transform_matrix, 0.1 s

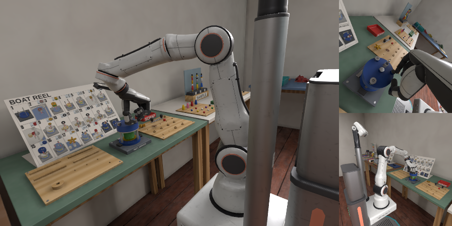R 548 29 118, 0 0 -100, 15 -99 0, 11, tips 25 43 155, 25 89 156, 9 62 105, -14 57 93, -30 56 84. Base. Camera -160 534 426, 66 -69 -30, -74 -67 -8
matrix: 0.988 0.152 0.000 0.548 0.152 -0.988 0.001 0.029 0.000 -0.001 -1.000 0.118; gripper: 0.011; thumb: 0.025 0.043 0.155; index: 0.025 0.089 0.156; middle: 0.009 0.062 0.105; ring: -0.014 0.057 0.093; little: -0.030 0.056 0.084
base: 0.000 0.000 0.000

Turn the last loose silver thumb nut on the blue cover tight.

matrix: 0.988 0.154 -0.002 0.548 0.154 -0.988 0.000 0.008 -0.002 0.000 -1.000 0.117; gripper: 0.009; index: 0.025 0.084 0.155; ring: -0.014 0.057 0.094; little: -0.030 0.056 0.085
base: 0.000 0.000 0.001
